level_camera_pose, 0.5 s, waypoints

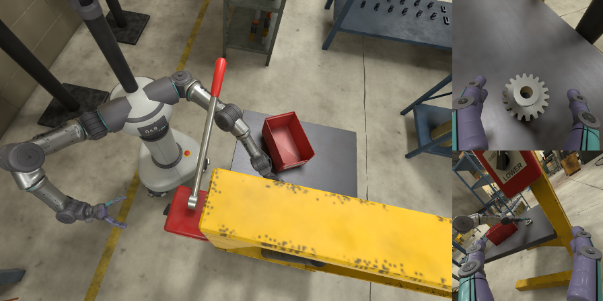R -320 793 117, 100 5 0, -3 48 -88, 83, tips 0 -50 96, 8 49 97, -8 49 97. L 255 970 234, 53 65 -55, -72 0 -69, 83, tips 0 47 96, 8 -47 97, -8 -46 97. Camera 1022, 3 92 40, 100 -3 0
R420698279600505500497548412083t500500500i500500500m500500500 L564742308553565445428500431083t500500500i500500500m500500500

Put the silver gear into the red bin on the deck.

L564752308553564445428500431083
